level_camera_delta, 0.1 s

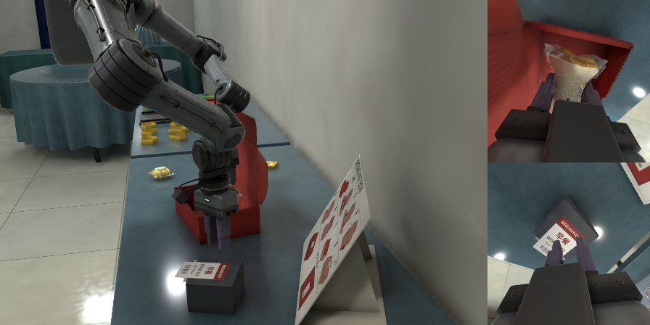R -82 548 1165, 1 100 1, 72 0 -70, 26. L -88 568 1564, 0 100 0, -93 0 -36, 48. Base. Camera 1479, -1 30 95, 100 4 0

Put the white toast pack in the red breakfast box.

L500500500500500500498 B500500500
